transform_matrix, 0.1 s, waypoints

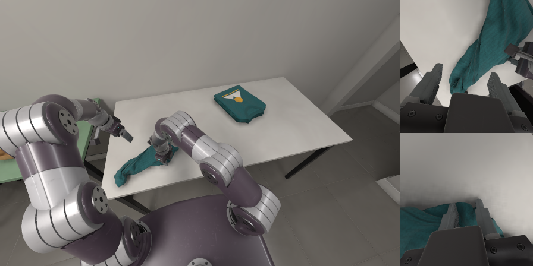R 441 82 817, 0 0 -100, -82 57 0, 32. L 513 256 1021, 17 -12 -98, -57 -82 0, 80. Base. Camera 16 -16 1589, 60 -14 -79, -23 -97 0
right matrix: -0.570 -0.822 -0.001 0.441 -0.822 0.570 -0.004 0.082 0.004 -0.001 -1.000 0.817; gripper: 0.032
left matrix: 0.804 -0.569 0.172 0.513 -0.556 -0.823 -0.121 0.256 0.210 0.001 -0.978 1.021; gripper: 0.080
base: 0.000 0.000 0.000

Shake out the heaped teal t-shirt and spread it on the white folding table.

right matrix: -0.562 -0.827 -0.009 0.441 -0.827 0.562 -0.001 0.082 0.006 0.007 -1.000 0.815
left matrix: 0.809 -0.564 0.168 0.513 -0.550 -0.826 -0.122 0.256 0.208 0.006 -0.978 1.021
base: 0.000 0.000 -0.001
